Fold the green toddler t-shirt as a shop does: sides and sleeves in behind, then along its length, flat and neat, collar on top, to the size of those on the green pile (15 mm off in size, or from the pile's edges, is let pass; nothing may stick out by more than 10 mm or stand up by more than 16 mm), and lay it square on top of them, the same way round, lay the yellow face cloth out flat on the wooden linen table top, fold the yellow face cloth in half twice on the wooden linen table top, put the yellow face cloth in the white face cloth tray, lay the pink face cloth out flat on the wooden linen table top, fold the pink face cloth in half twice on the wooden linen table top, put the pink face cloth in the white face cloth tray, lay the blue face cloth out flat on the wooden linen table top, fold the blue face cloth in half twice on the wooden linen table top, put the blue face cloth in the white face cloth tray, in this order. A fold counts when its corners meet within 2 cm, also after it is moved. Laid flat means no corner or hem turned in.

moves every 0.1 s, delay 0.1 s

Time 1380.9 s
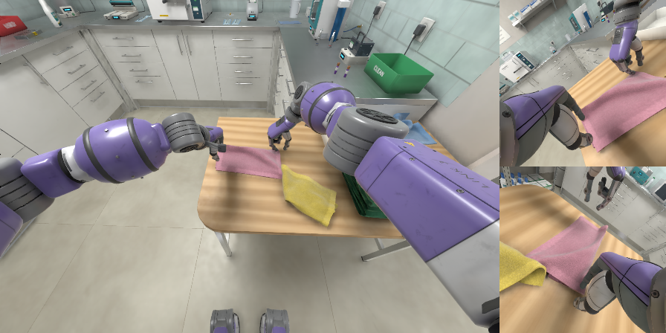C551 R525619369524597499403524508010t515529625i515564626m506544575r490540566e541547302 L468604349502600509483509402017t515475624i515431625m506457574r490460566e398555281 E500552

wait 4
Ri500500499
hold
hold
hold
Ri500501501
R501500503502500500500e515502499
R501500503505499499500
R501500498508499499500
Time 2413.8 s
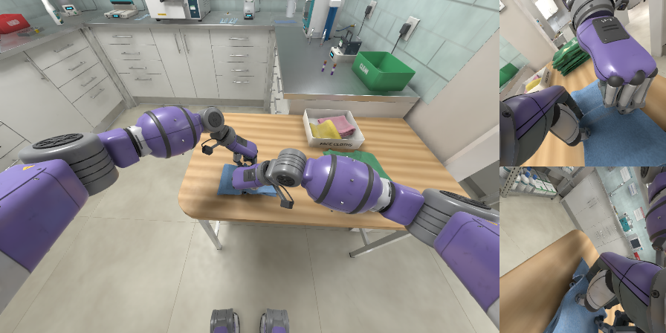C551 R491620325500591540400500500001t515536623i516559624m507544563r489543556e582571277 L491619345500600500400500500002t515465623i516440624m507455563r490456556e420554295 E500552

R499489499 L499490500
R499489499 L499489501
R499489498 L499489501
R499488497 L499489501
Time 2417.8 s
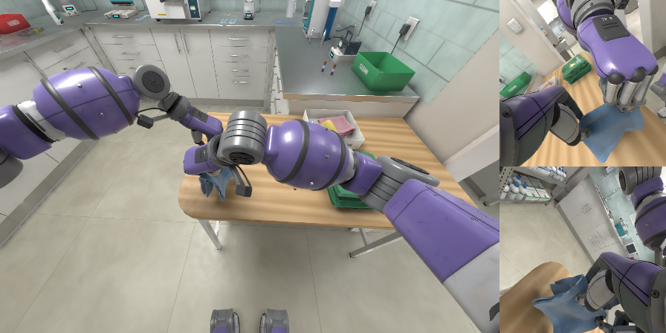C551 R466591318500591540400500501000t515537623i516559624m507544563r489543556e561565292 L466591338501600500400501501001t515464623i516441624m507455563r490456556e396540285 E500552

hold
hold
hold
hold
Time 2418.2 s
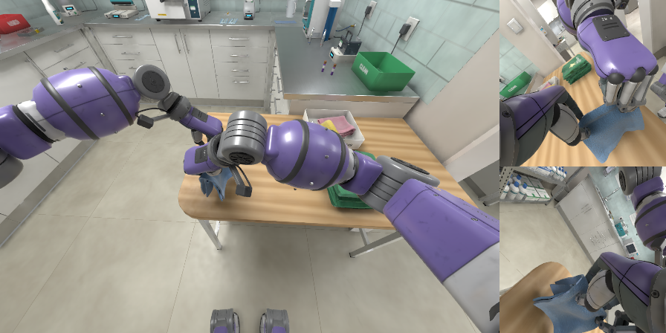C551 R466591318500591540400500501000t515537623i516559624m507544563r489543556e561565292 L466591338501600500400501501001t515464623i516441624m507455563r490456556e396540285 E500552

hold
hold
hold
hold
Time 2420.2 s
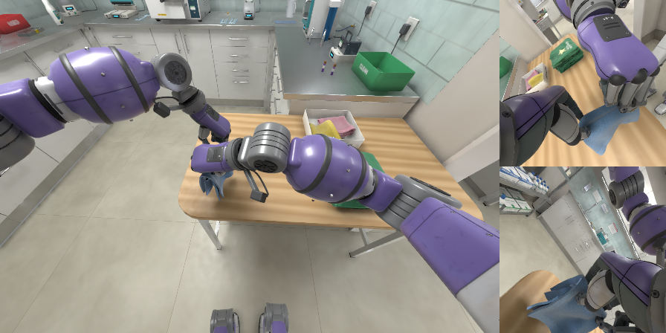C551 R467589318479589540403477501000t515538622i516559624m507544563r489543556e570571284 L467589338476597500403476501000t516464623i516442624m507455563r490456556e402533291 E500552

L500500500
B501504500
B502511500
B503520500
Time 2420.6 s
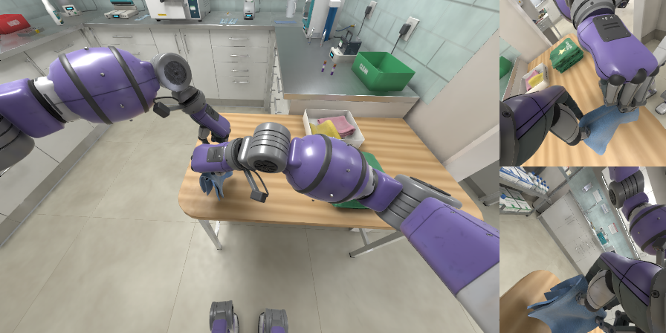C551 R467589318479589540403476501000t515538622i516559624m507544563r489543556e569571285 L466589338476597500403476501000t516464623i516442624m507455563r490456556e401533291 E500552

B505527500
B506531500
B506533500
B506533500
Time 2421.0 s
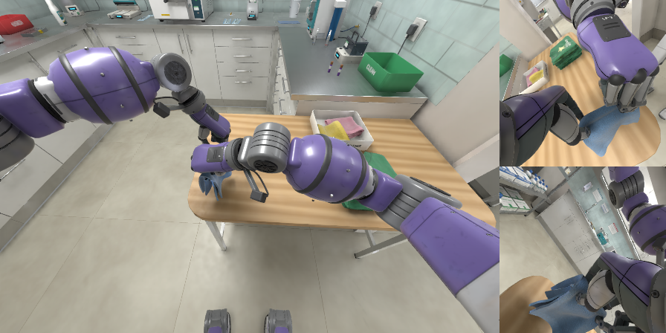C551 R467589318479589540403477501000t515538622i516559624m507544563r489543556e570571284 L467589338476597500403476501000t516464623i516442624m507455563r490456556e402533291 E500552

B505530500
B505525500
B503517500
B502509500
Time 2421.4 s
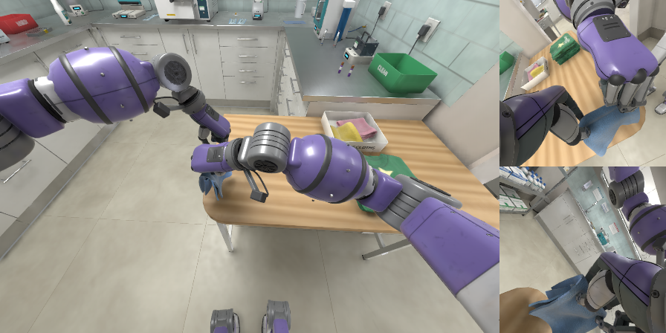C551 R467589318479589540403477501000t515538622i516559624m507544563r489543556e571571284 L467589338476597500403476501000t516464623i516442624m507455563r490456556e403533291 E500552

hold
hold
hold
hold
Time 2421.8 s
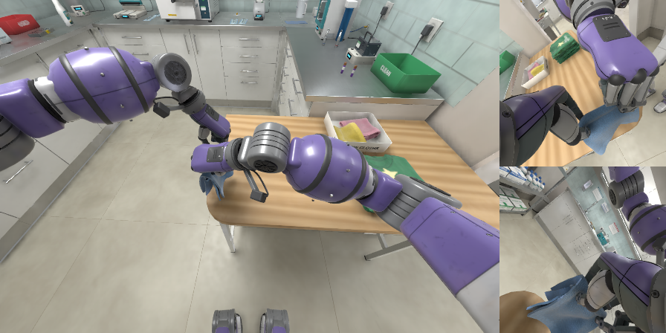C551 R467589318479589540403477501000t515538622i516559624m507544563r489543556e570571284 L467589338476597500403476501000t516464623i516442624m507455563r490456556e402533291 E500552

hold
R500500500 L500500500
hold
hold
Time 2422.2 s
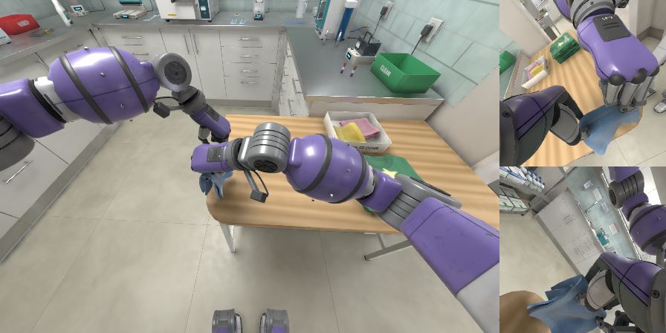C551 R467589318479589540403477501000t515538622i516559624m507544563r489543556e570571284 L467589338476597500403476501000t516464623i516442624m507455563r490456556e402533291 E500552

Lt501488496
hold
R500500499500500501500 L500500500500500501500
R500500498500500503500 L500500498500500503500
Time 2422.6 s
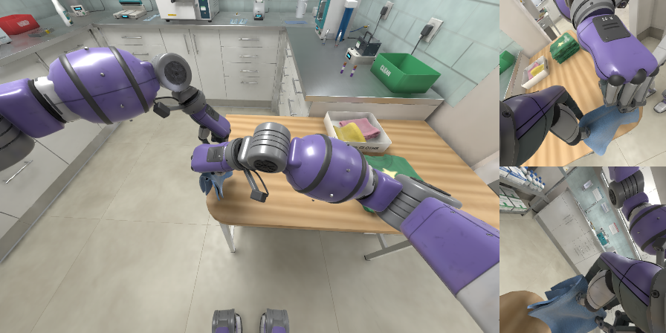C551 R467589318479589540403477501000t515538622i516559624m507544563r489543556e570571284 L467589338476597500403476501000t516464623i516442624m507455563r490456556e402533291 E500552

R499500497500500505500t502510497 L499500497500500505500
R499501496500500507500 L499501496500500507500
R499501495500500509500 L499502495500500508500
R499501494500500510500t502510497 L499501494500500510500i502512496
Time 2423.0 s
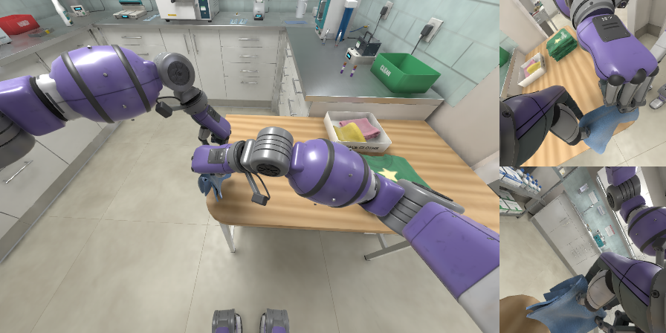C551 R466589317473588540404471501000t515538623i516559624m507544563r489543556e572573282 L466589337470595500405470501000t516463623i516442624m507455563r490456556e403532292 E500552

R499501493500500510500 L499501494500500510500
R499502493500500511500 L499501494500500511500t501488496
R498502493500500512500i502488496 L499502493500500512500
R498502493501500512500 L499501493500500512500
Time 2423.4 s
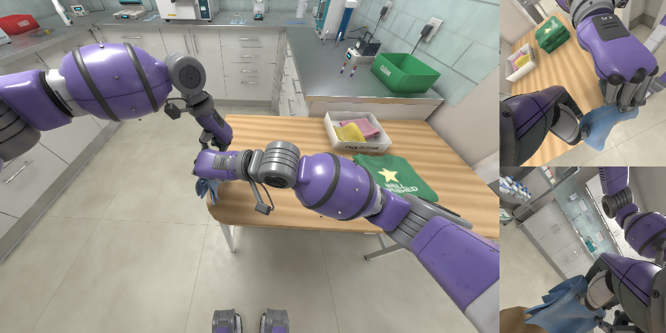C551 R465590314459582540411455501000t515539623i516559624m507544563r489543556e576579274 L465590334455589500411455501000t516464623i516443624m507455563r490456556e407529294 E500552

R498502493501500512500 L499501493500500512500t501487496
R498502493500500512500t502511496 L499502493500500511500
R499502493500500511500 L498502493500500511500
R499502493500500511500 L498502493500500511500i502512496
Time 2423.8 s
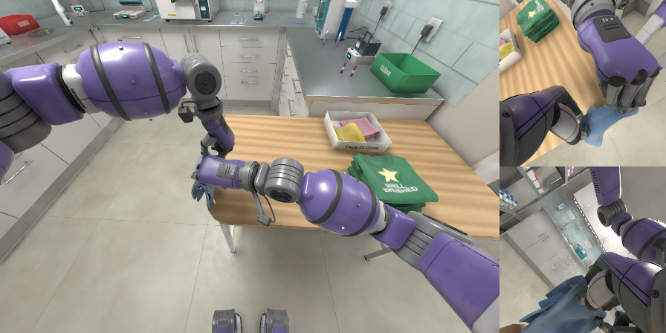C551 R464590312448575541418443501000t515539623i516558624m507544563r489543556e578582269 L464590332443582500418443500000t516463623i516443624m507455563r490456556e411528296 E500552

R498502493500500510500 L499501494500500511500e513493506
R498502494500500510500 L499501494500500510500
R499501495500500509500 L499501495500500508500t501487496
R499502496500500507500 L499502496500500507500
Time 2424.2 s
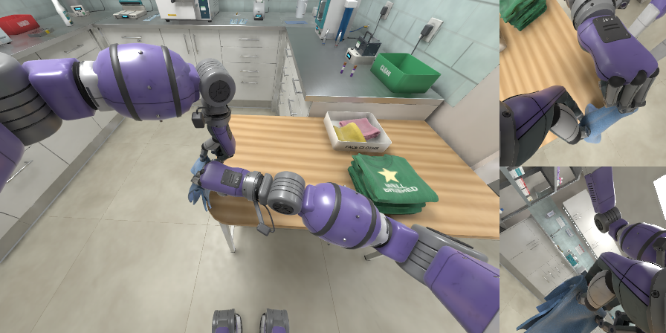C551 R463590309438567541427431501000t514539622i516558624m507544563r489543556e579584264 L463590329431572500428431500000t516463624i516443624m507455563r490456556e415526298 E500552

R499501497500500505500 L499501497500500505500
Rt502510497 L500501499500500503500t501486495i502512496
L500500499
L500500500i502513495
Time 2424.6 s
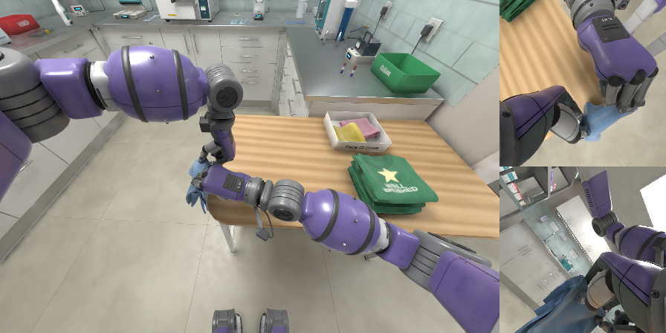C551 R462591308433562541433426501000t514539622i516558624m507544563r489543556e580585262 L463591328426567500433426500000t516463624i516443624m507455563r490456556e418526299 E500552

Ri502488496
hold
Rt502510496
Rt502511496i502488496
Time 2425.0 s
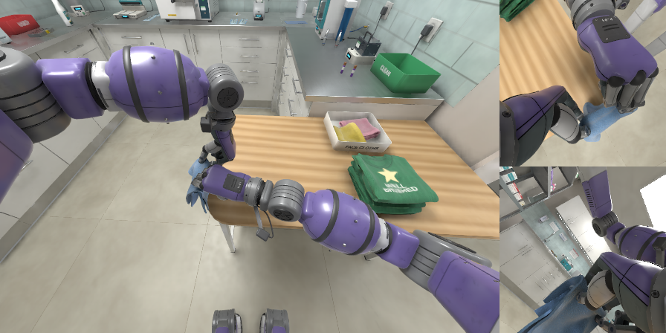C551 R462591308433562541433426501000t514539623i516558624m507544563r489543556e580585262 L463591328426567500433426500000t516463624i516444624m507455563r490456556e418526299 E500552

hold
hold
hold
hold
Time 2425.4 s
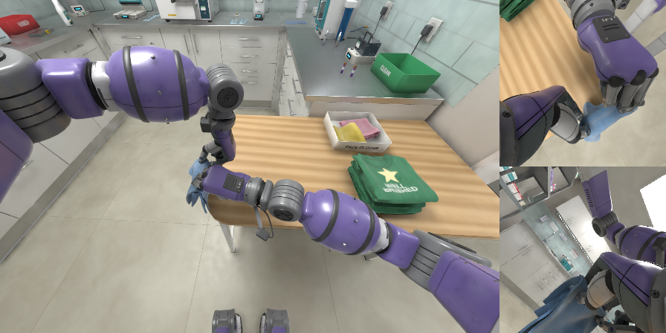C551 R462591308433562541433426501000t514539623i516558624m507544563r489543556e580585262 L463591328426567500433426500000t516463624i516444624m507455563r490456556e418526299 E500552

hold
hold
hold
R495501503 L495501503
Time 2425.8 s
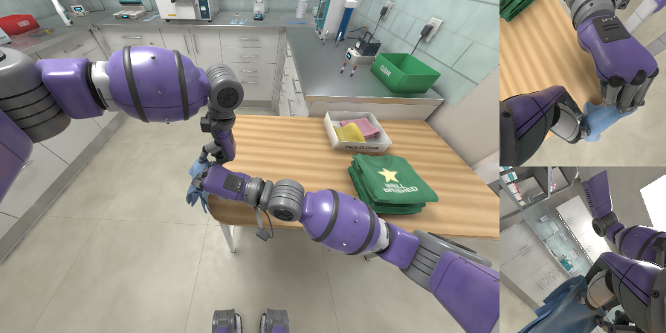C551 R462591308433562541433426501000t514539623i516558624m507544563r489543556e580585262 L463591328426567500433426500000t516463624i516444624m507455563r490456556e418526299 E500552

R490501505 L490501506
R486501507 L486502508
R487501507500500501500 L487502508
R487502507 L487502508
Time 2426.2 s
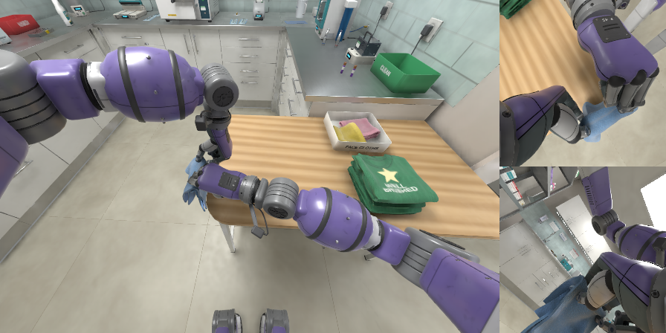C551 R458591310433562541433426501000t514539623i516558624m507544563r489543556e575586265 L459591330426567500433426500000t516463624i516444624m507455563r490456556e415526298 E500552

R487502507 L487502508
R487501508 L487502508
R489502507i502487495 L488502508
R494507504 L493506505
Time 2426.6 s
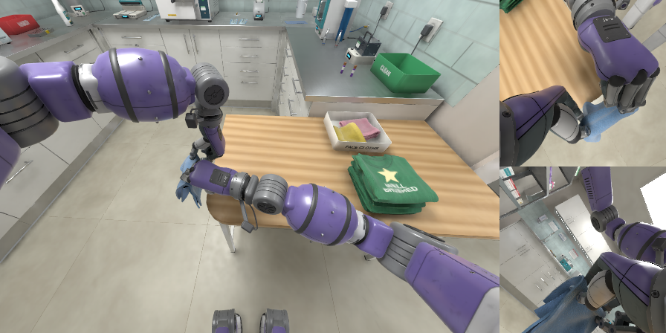C551 R454592313432561541433425501000t514539623i516558624m507544563r489543556e571587267 L454592333426567500433426500000t516463624i516444624m507455563r490456556e413526297 E500552

R499512501 L498511502
R502514500 L502514500
R503514500 L503514500
R502514500 L502514500e504504502
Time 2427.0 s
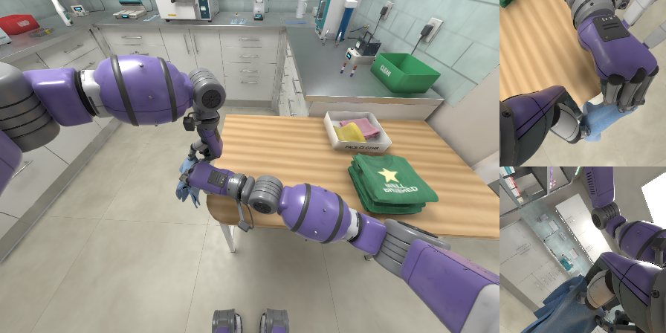C551 R452596314432561541433425501000t514539623i516558624m507544563r489543556e570586268 L452596334426567500433426500000t516463624i516444624m507455563r490456556e413529297 E500552

R503513500 L503514500
R506512500 L506512500
R510509500 L510509500
R512507500 L513507500
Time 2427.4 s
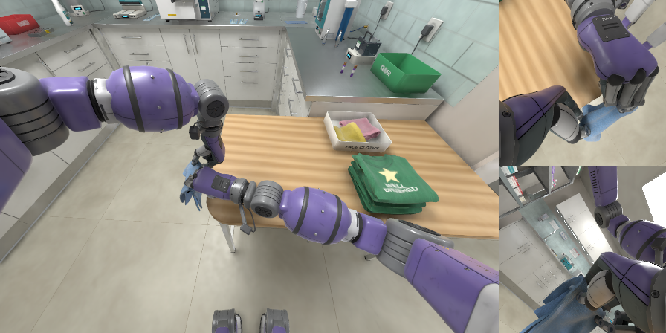C551 R454601314432561541433425500000t514539623i516558624m507544563r489543556e572585269 L454601334426567500433426500000t516463624i516444624m507455563r490456556e415531298 E500552

R512507500 L513506500
R512507499 L513507500
R512507500 L512507500
R512507500 L512507500
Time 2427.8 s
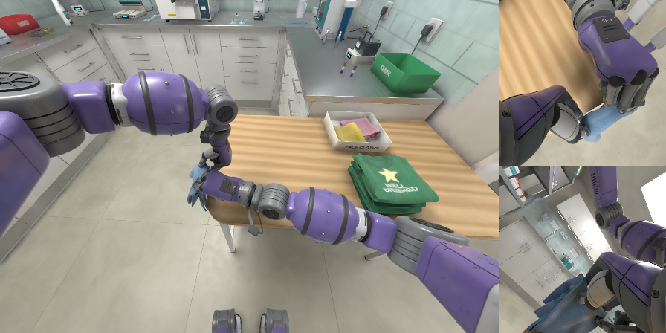C551 R459604314432561541433425501000t514539623i516558624m507544563r489543556e576583269 L459604334426567500433426500000t516463624i516444624m507455563r490456556e419533300 E500552

R513507500 L512507500
R512507500 L512507500
R512507500 L513507500
R513506499 L513506500
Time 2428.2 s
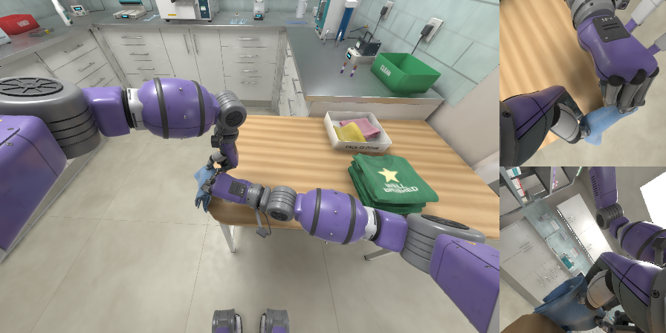C551 R464607314432561541433425501000t514539623i516558624m507544563r489543556e580580269 L464607334426567500433426500000t516463624i516444624m507455563r490456556e424535301 E500552

R514505499 L514505499
R514504499 L514504499
R514505499 L514504499
R514505498 L514504499e514500503
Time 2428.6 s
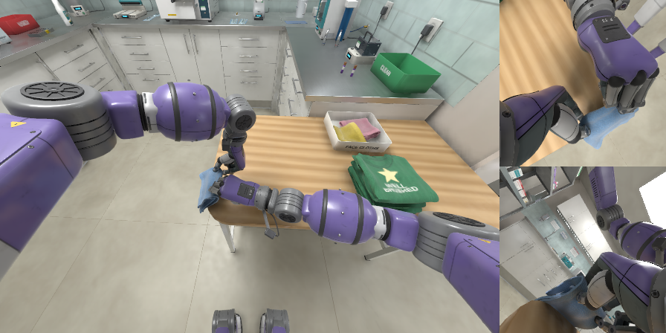C551 R469609314432561541433425501000t514539623i516558624m507544563r489543556e584577269 L469609334426567500433426500000t516463624i516444624m507455563r490456556e428537302 E500552

R514505499 L514504499
R514504499 L514504499
R514504499 L514505499
R514504499 L515505499
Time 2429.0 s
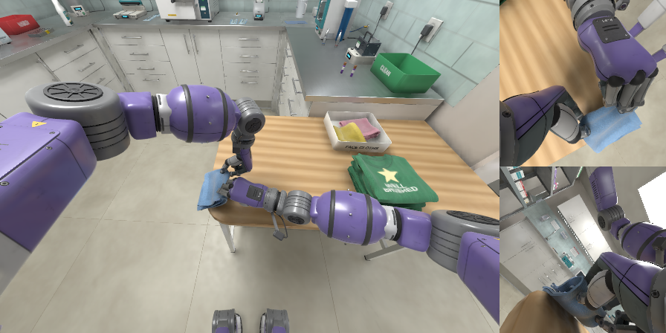C551 R475611313432561541433425500000t514539623i516558624m507544563r489543556e588574269 L475611333426567500433426500000t516463624i516444624m507455563r490456556e434538303 E500552

R514504499 L514505499
R515505499 L514504499
R514505499 L514504499
R514504499 L514503499
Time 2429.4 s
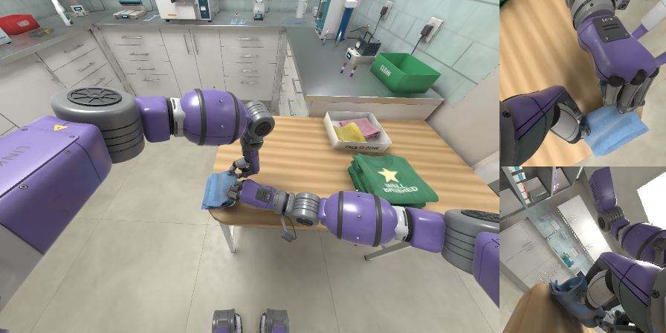C551 R481613313432561541433425500000t514539623i516558624m507544563r489543556e591571268 L481613333426567500433426500000t516463624i516444624m507455563r490456556e439539303 E500552

R514503498e507490501 L514503499
R514502499e508490501 L514503499
R514503499e507492499 L514503499
R514503499e507494497 L515503499
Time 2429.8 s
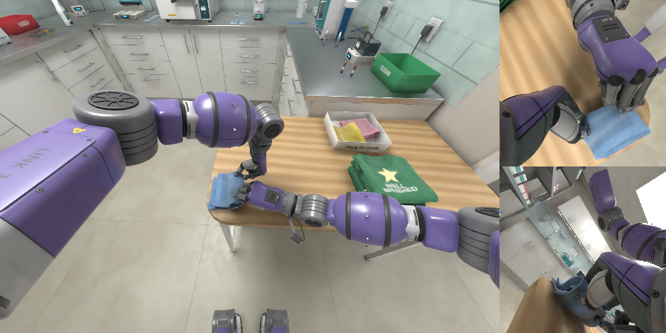C551 R486614312432561541433425500000t514539623i516558624m507544563r489543556e595568268 L487614332426567500433426500000t516463624i516444624m507455563r490456556e445541303 E500552

R514502499 L515501500
R514503499 L514503499
R514503499 L514502499
R514503499 L514503499
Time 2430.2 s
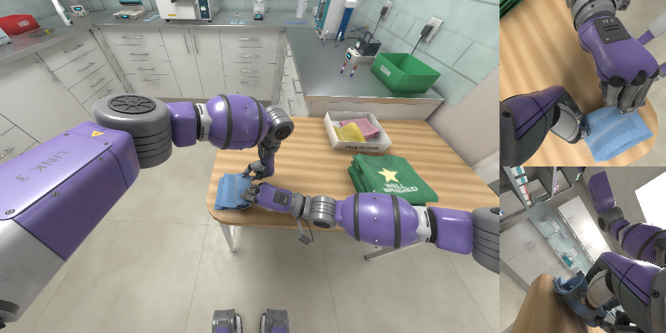C551 R493615312432561541433425500000t514539623i516558624m507544563r489543556e598565266 L493615332426567500433426500000t516463624i516444624m507455563r490456556e452542303 E500552

R514503499 L514503499
R514503499 L514503499
R513502499 L513502499e514508497
R509501499 L509501499e508507497
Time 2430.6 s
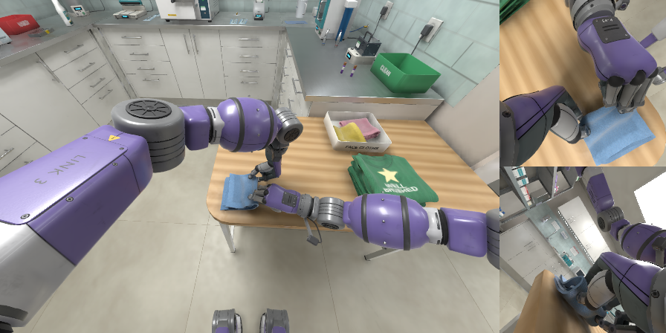C551 R499617311432561541433425501000t514539623i516558624m507544563r489543556e600562264 L499616331426567500433426500000t516463624i516444624m507455563r490456556e458544302 E500552

hold
hold
hold
R498497500500500497500 L498497501500500497500
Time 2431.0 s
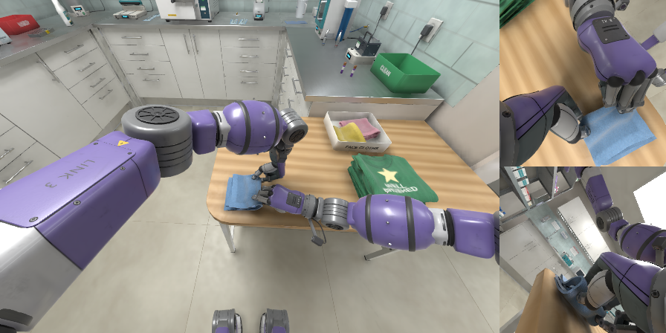C551 R500617311432561541433425501000t514539623i516558624m507544563r489543556e601562264 L501617331426567500433426500000t516463624i516444624m507455563r490456556e458546301 E500552

R497493500501500493500 L497494501500500493500
R496491500501500491500 L495491501500500491500
R496492500500500491500 L495491500500500491500
R496491500500500491500i502488496 L496491500500500491500
